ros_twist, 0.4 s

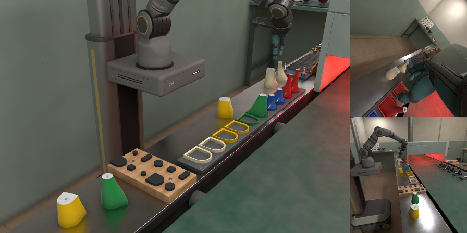R 467 191 912, -1 0 -100, -23 97 0, 45, tips 12 11 104, 20 68 105, 5 68 105. Base. Camera 959 -1006 1277, -56 70 -44, 78 62 0

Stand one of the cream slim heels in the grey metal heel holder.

twist: {linear: {x: -0.068, y: 0.246, z: -0.034}, angular: {x: 0.00, y: -0.02, z: 0.27}}
gripper: {position: 0.045}
thumb: {thumb_x: 0.000, thumb_y: 0.000, thumb_z: 0.000}
index: {index_x: 0.000, index_y: 0.000, index_z: 0.000}
middle: {middle_x: 0.000, middle_y: 0.000, middle_z: 0.000}
cmd_vel: {linear: {x: 0.000, y: 0.000}, angular: {z: 0.000}}
